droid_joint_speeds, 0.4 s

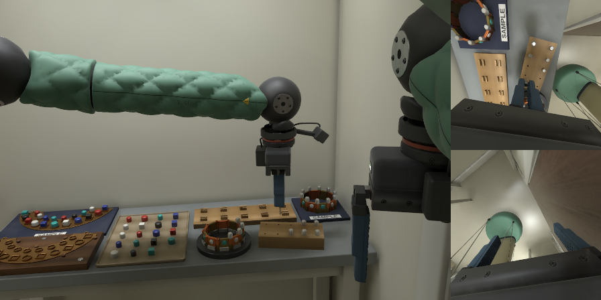R joints -26 26 15 141 33 -115 12, 354 -413 1018, 0 0 -100, 0 -100 0, 110. L joints 58 3 -86 71 -122 82 -15, 747 -217 906, 1 0 -100, -99 -10 -1, 8. Torso joints 944. Base. Camera -13 -324 1256, 92 26 -30, 26 -96 -6

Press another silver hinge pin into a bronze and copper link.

[0.00, 0.00, 0.01, -0.01, 0.01, 0.01, -0.01, 0.00, -0.01, 0.38, -0.01, 0.41, 0.02, 0.01, 0.03, 1.00, 0.000, 0.000, 0.000, 0.000]
